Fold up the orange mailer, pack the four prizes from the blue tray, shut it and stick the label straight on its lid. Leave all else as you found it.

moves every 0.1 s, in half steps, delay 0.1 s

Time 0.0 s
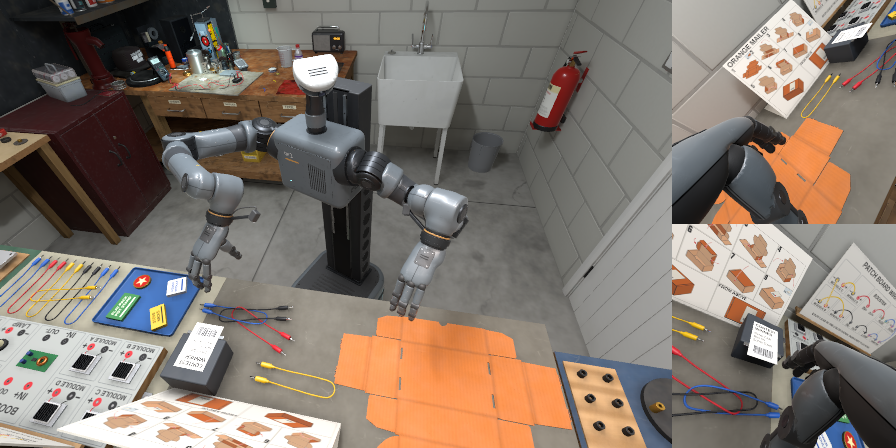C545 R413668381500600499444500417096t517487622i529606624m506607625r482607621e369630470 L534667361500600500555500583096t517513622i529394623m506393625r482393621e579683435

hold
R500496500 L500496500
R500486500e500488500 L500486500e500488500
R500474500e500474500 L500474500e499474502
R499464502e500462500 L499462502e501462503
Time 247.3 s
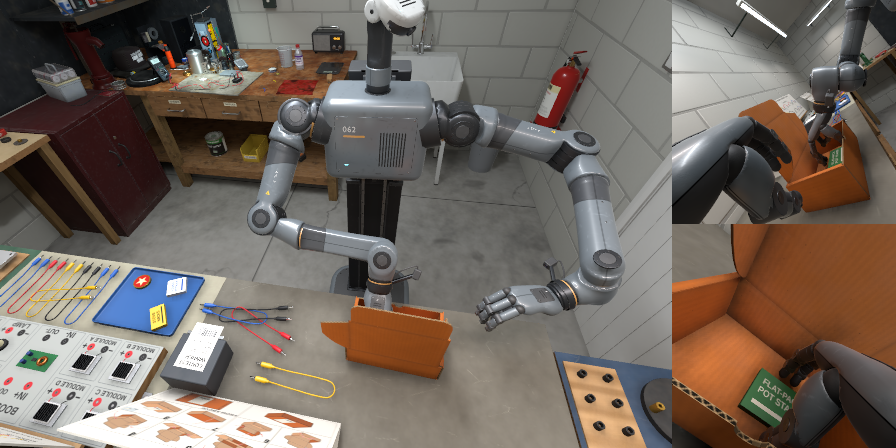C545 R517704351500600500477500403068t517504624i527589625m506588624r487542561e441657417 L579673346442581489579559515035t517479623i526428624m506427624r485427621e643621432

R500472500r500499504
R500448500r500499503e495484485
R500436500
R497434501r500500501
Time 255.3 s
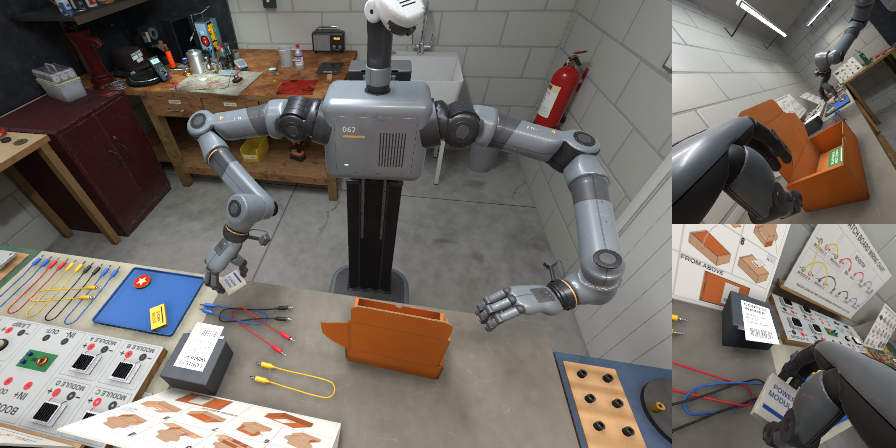C545 R419681380500600500423500436051t516513623i527580624m506580625r487542556e393618477 L579673346442581489580559515035t517479623i526428624m506427624r485427621e643621432

R603494469501476498500 L500500500
R605494470499476497500t503517498r500501500 L502500501
R604494471498476499500
R602494470500476500500
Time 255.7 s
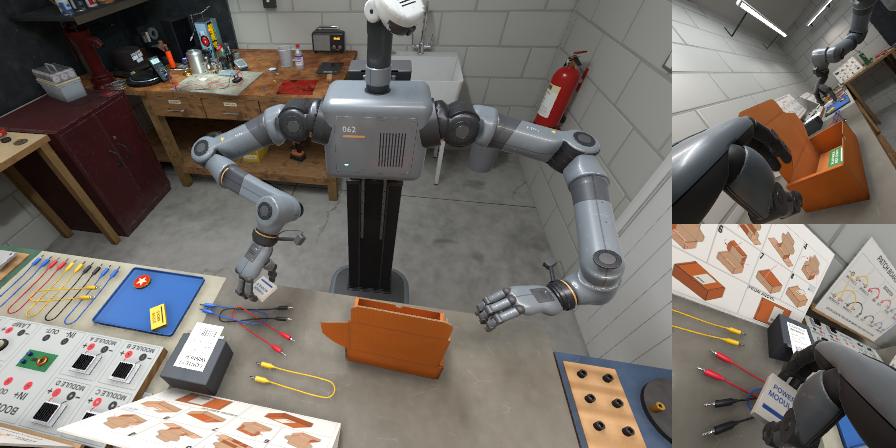C545 R442680374500600500436500423051t517513623i527580624m506580625r486543556e395632463 L578673346442581489579559515035t517479623i526428624m506427624r485427621e643621432

R602496470501476498500e533546422
R602496470501476498500e538538422
R602494470501476498500e544534424
R601494472498478499500e549530427
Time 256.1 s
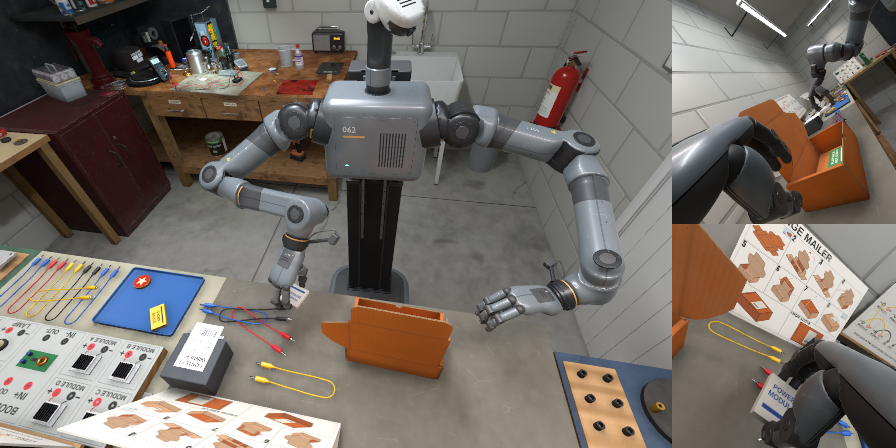C545 R464679367499600501451500413051t518513624i527580624m506580625r486543556e403643446 L579673346442581489580559515035t517479623i526428624m506427624r485427621e643621432

R601496472498478499500e552526429
R595498473499482497500t500517498e559522433
R592500476501488498500e562518437
R589502477500492500500e565514439
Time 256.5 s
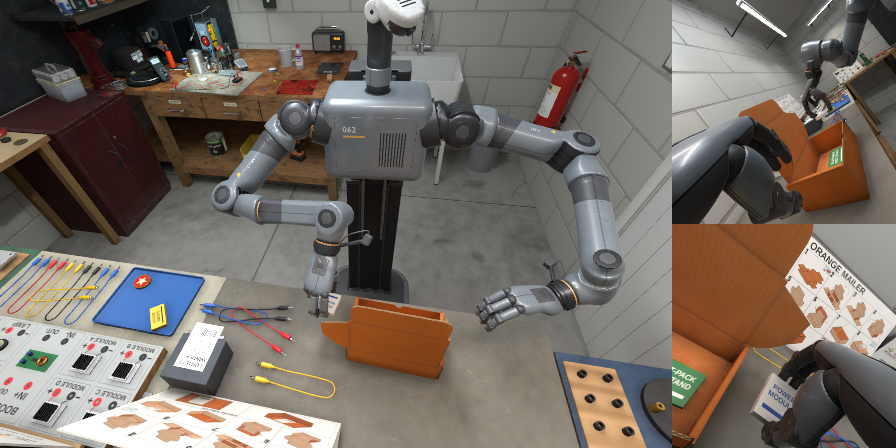C545 R485678361500600501464500407051t517513624i527580624m506580625r486543556e415649430 L579673346442581489579559515035t517479623i526428624m506427624r485427621e643621432

R592502476498492499500e567510443
R592502476498492499500e569506448
R589502477498492499500e568502452
R589502477499492497500e571500456
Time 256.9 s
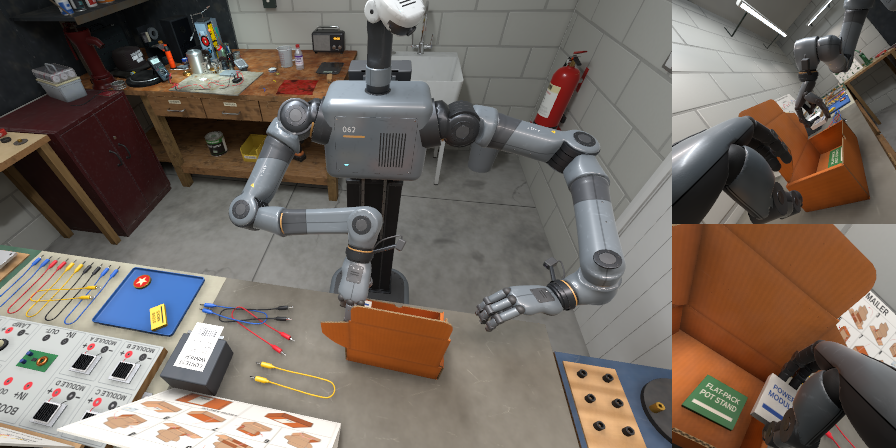C545 R505679356499600500469500405051t517513624i527580624m506580625r486543556e430651417 L579673346442581489579559515035t517479623i526428624m506427624r485427621e643621432

R592502476501492498500e571496459
R592502476500490500500
R589506477498492499500
R578536479498494499500
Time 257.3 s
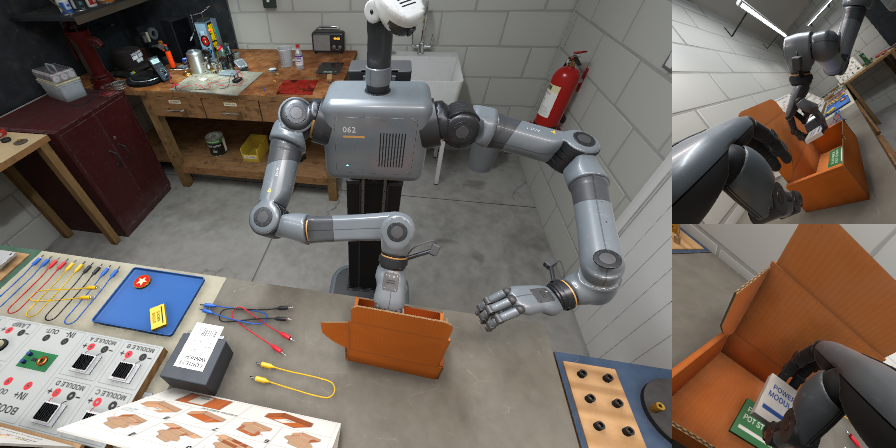C545 R525679350499600501476501403051t517513624i527580624m506580625r486543556e446650407 L579673346442581489579559515035t517479623i526428624m506427624r485427621e643621432

R561568483
R532574489e527512505
R508566495e506512509
R496562500e497514512
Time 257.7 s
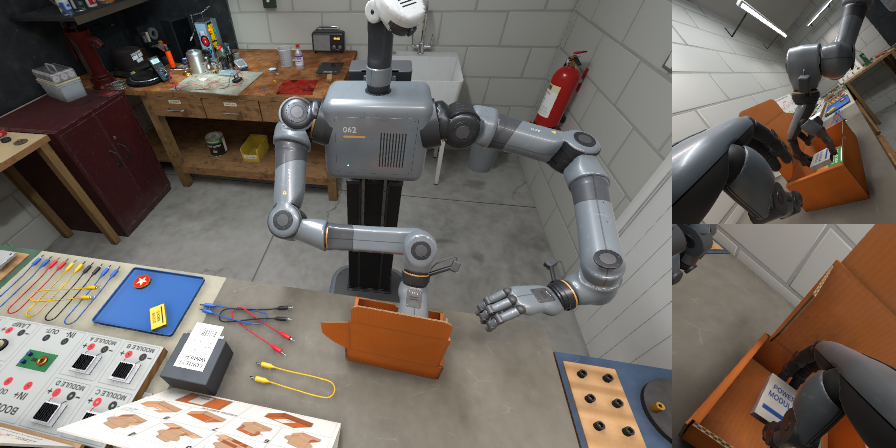C545 R536692347499600501477500403051t517513624i527580624m506580625r486543556e458651406 L579673346442581489579559515035t517479623i526428624m506427624r485427621e643621432

R496558502e499516513
R499544502e501512510
R500526500e501506505 L500500500
R502512501
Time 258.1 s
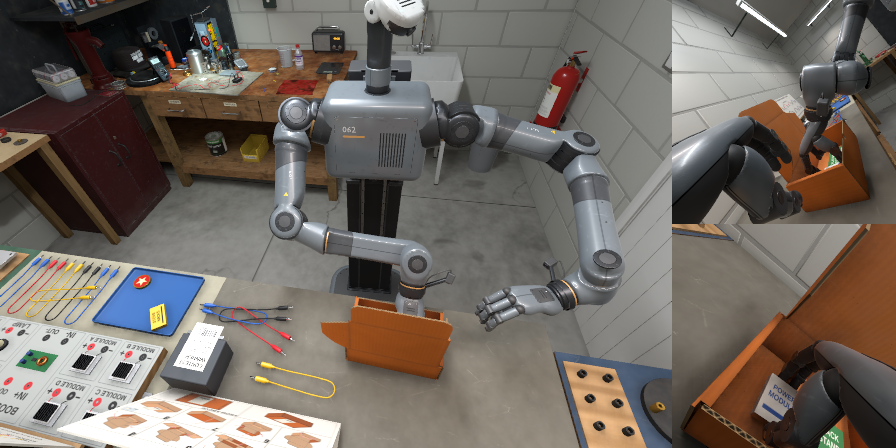C545 R536703347500600500477500403051t517513624i527580624m506580625r486543556e458654408 L579673346442581489579559515035t517479623i526428624m506427624r485427621e643621432

hold
hold
Rt501513499i500493500m500494499
Rt500504500i500498500m500498500
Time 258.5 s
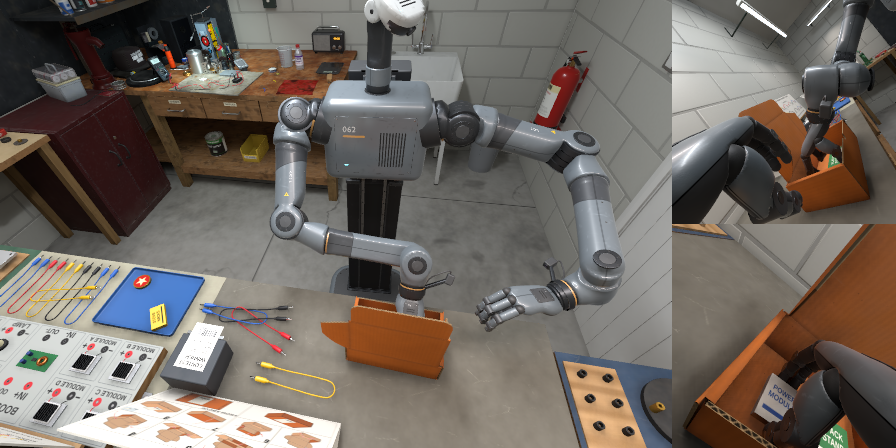C545 R536704347500600500477500403051t517513624i527580624m506580625r486543556e458654408 L578673346442581489579559515035t517479623i526428624m506427624r485427621e643621432

Rt500499500i500501500m500501500
Rt500499500
Rt500499500i500502500m500502500
Rt500498500i500503500m500503500
Rt500495500i501506500m500507500r500499502
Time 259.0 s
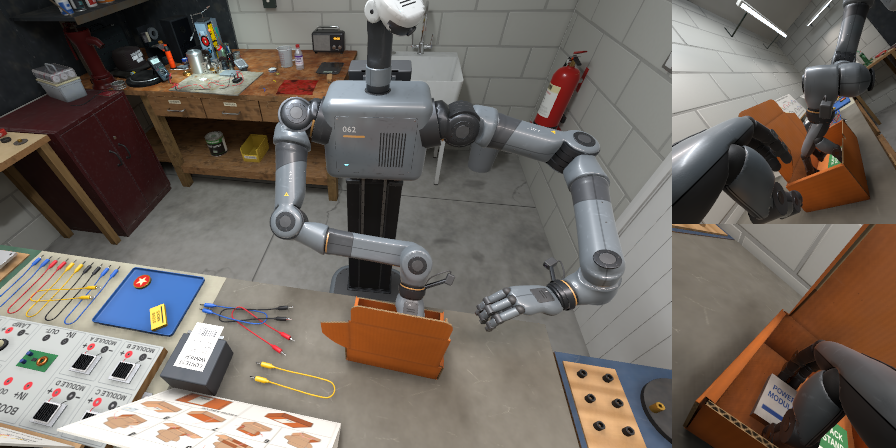C545 R536704347500600500477500403055t516510624i527581625m506581625r486543556e458654408 L579673346442581489579559515035t517479623i526428624m506427624r485427621e643621432

Rt500493500i501507500m500510500r500499505
Rt500495500m500509500r500499505
Rm500507500r500499505
R498496499r500499505
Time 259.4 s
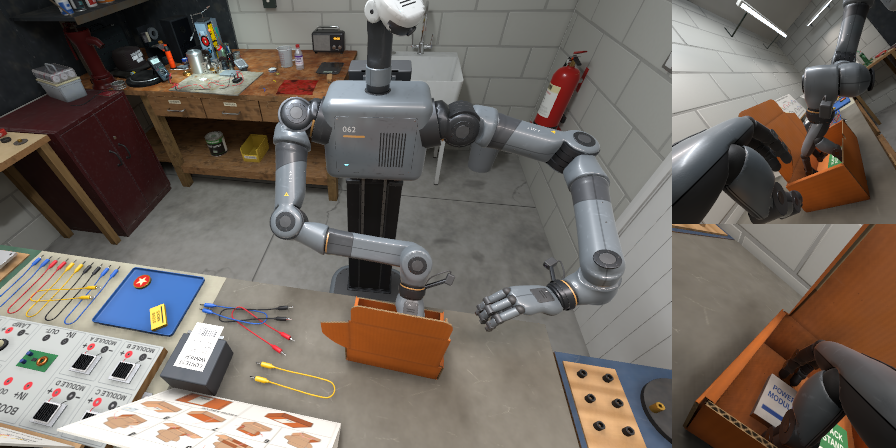C545 R536704347500600500477500403069t516504624i527588625m506590625r487542560e458654408 L579673346442581489579559515035t517479623i526428624m506427624r485427621e643621432

R498472499t501500500m500501500r500499504
R500446500m500498500r500499503
R500434500m500496500
R497434501
